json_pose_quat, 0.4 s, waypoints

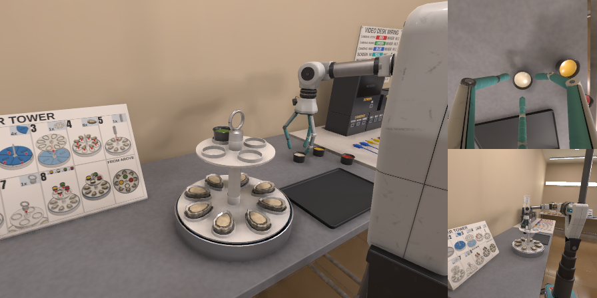R 441 -509 881, 0 0 -100, -85 -53 0, 66, tips 0 -39 200, 34 20 200, -34 20 200. Base. Camera 14 366 1253, 65 -66 -38, -71 -71 1
{"arm": {"position": [0.441, -0.509, 0.881], "rotation": [0.001, 0.875, -0.485, 0.000], "gripper": 0.066, "thumb": [0.000, -0.039, 0.200], "index": [0.034, 0.020, 0.200], "middle": [-0.034, 0.020, 0.200]}, "base": [0.000, 0.000, 0.000]}

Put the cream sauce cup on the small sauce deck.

{"arm": {"position": [0.440, -0.510, 0.843], "gripper": 0.065, "thumb": [0.000, -0.040, 0.200], "middle": [-0.034, 0.019, 0.200]}}
